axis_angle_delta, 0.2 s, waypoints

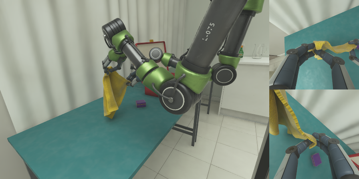R 613 -56 228, 84 3 -54, 40 -72 57, 0, tips 0 -7 146, 12 4 147, -12 5 147. L 620 94 330, 70 -4 -71, -35 -89 -30, 0, tips 0 9 144, 12 -6 146, -12 -3 145. Base. Camera 86 604 473, 56 -76 -33, -82 -58 -4

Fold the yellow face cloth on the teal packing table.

right position: -0.9 -1.3 0.8; rotation: -0.91 -0.05 0.41 4.9; thumb: 0.0 3.4 -2.4; index: 0.0 -2.9 -1.8; middle: 0.0 -2.7 -1.7
left position: -1.3 0.3 -0.5; rotation: 0.74 -0.31 -0.59 9.3; thumb: 0.0 -3.0 -1.9; index: 0.0 2.5 -1.5; middle: 0.0 2.2 -1.2
base: 0.0 0.1 0.0
